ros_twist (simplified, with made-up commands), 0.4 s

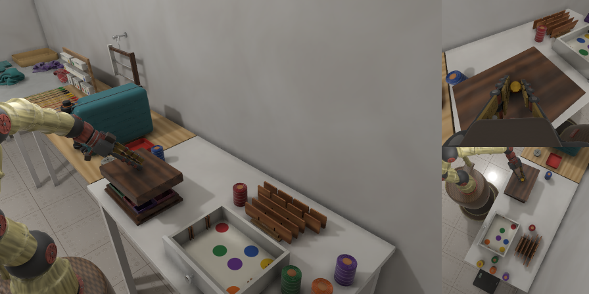R 498 171 162, 58 -39 -72, -56 -83 1, 26. Base. Camera -39 -839 880, 60 60 -52, 68 -73 -6

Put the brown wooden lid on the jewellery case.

twist: {linear: {x: -0.015, y: 0.011, z: -0.071}, angular: {x: -0.03, y: -0.04, z: -0.08}}
gripper: {position: 0.000}
cmd_vel: {linear: {x: 0.000, y: 0.000}, angular: {z: 0.000}}
